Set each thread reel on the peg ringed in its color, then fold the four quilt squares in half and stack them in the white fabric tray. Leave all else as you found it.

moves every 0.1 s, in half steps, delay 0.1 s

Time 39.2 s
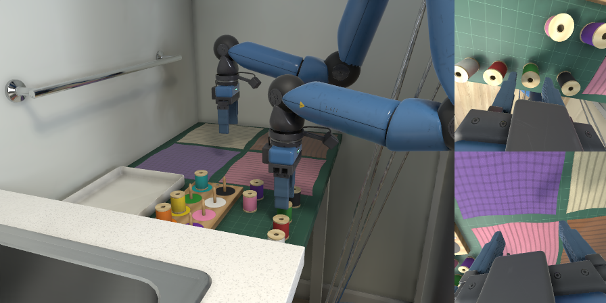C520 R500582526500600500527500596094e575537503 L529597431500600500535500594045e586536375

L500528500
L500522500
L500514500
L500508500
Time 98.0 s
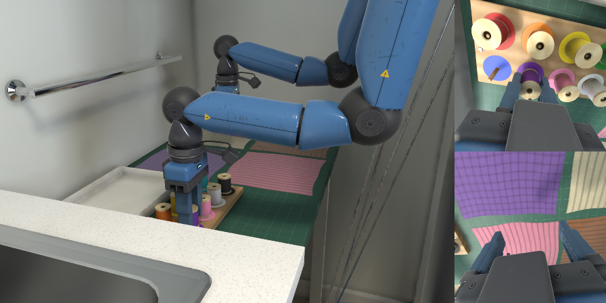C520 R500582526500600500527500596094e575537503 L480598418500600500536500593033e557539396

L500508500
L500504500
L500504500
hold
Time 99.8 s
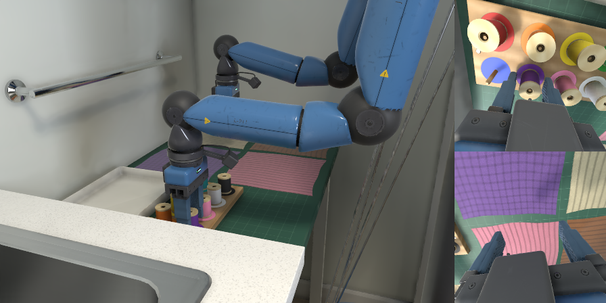C520 R500582526500600500527500596094e575537503 L480599418500600500536500593046e556539396

L503480500
L503468500
L503456497
L512452486
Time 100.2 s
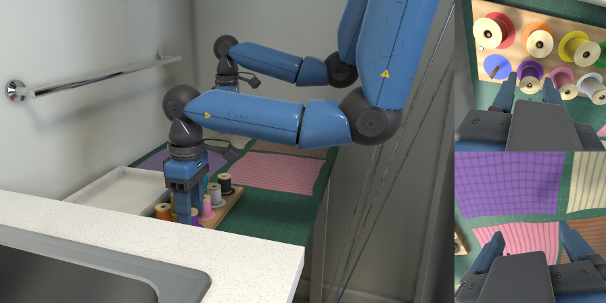C520 R500582526500600500527500596094e575537503 L480594418500600500536500593046e557539396

L524460473499500496500
L537478461497500494500
L545494451497500494500
L548502449497500494500
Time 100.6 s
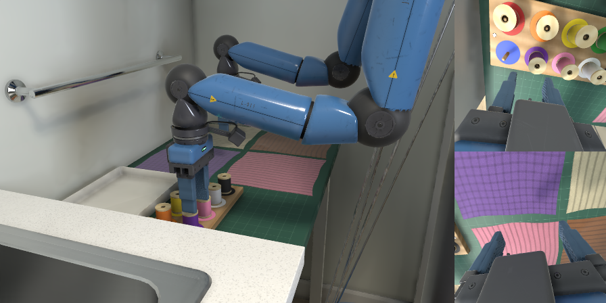C520 R500582526500600500527500596094e575537503 L486587411503600499536500593046e563540393

L548504449497500494500
L549504447497500494500
L549502447497500494500
L547502447497500494500
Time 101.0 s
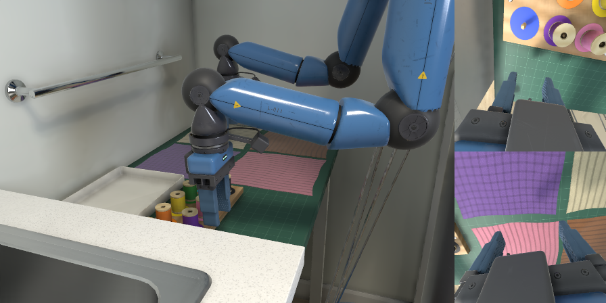C520 R500582526500600500527500596094e575537503 L497588400507600498536499593046e573539392

L547502447496500496500
L548502449495500494500
L546504450496500493500
L540514458
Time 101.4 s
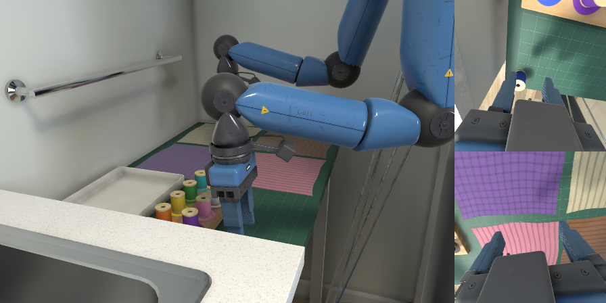C520 R500582526500600500527500596094e575537503 L507588388511599496536500593046e581539393

L533522470497500497500
L519522483
L510520491
L504512499
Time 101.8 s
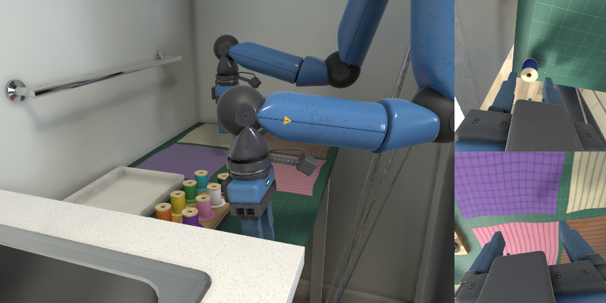C520 R500582526500600500527500596094e575537503 L513593382513599495536500593046e586538394

L500504500500500500500
L500500500
hold
hold
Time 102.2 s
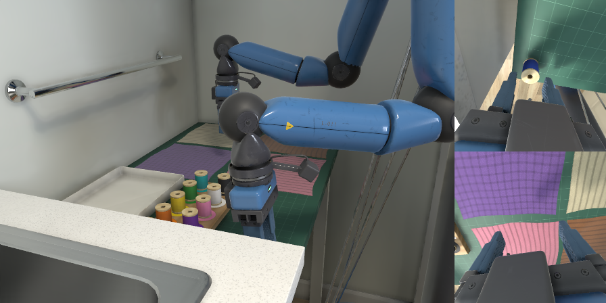C520 R500582526500600500527500596094e575537503 L514594382513599495536500593046e586538394

L500504500
L500512500
L500520500
L501526499
L501528499
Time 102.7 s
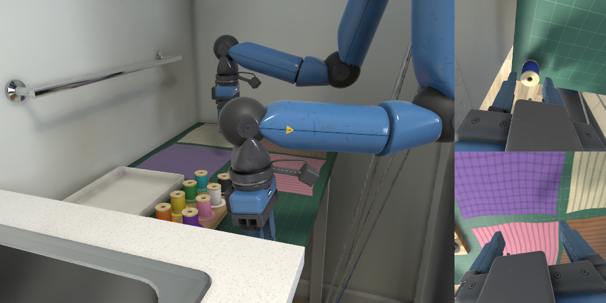C520 R500582526500600500527500596094e575537503 L514597382513599495536500593046e586538394

L501528499
L500522500
L500514500
hold
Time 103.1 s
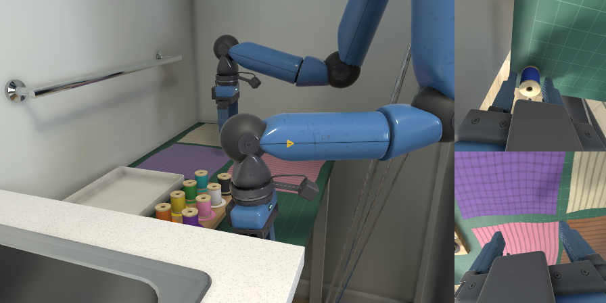C520 R500582526500600500527500596094e575537503 L514603382513599495536500593046e586538394

hold
hold
L500500500500500500482
hold
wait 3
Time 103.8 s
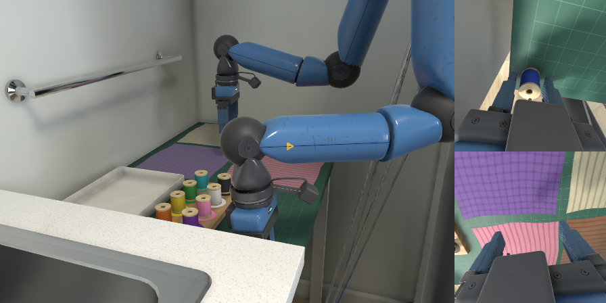C520 R500582526500600500527500596094e575537503 L514603382513599495536500593037e586538394

hold
hold
L501500501500500500495
hold
hold
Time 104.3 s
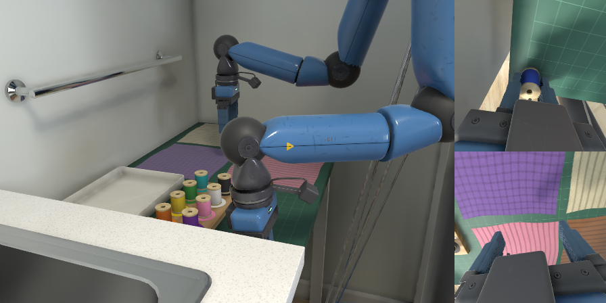C520 R500582526500600500527500596094e575537503 L514603382513599495536500593032e586538394

hold
L497490500
L493480501
L488470505
L487460506
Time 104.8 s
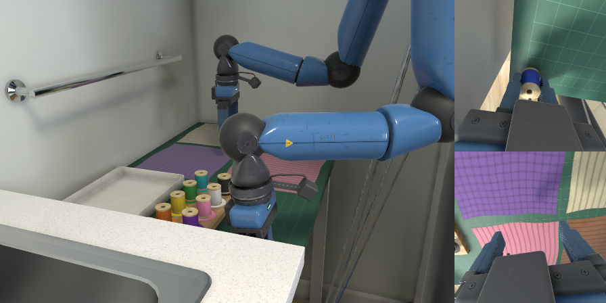C520 R500582526500600500527500596094e575537503 L513600383513599495536500593032e585538394

L481450506501498499500
L477446507
L470448514
L461458519
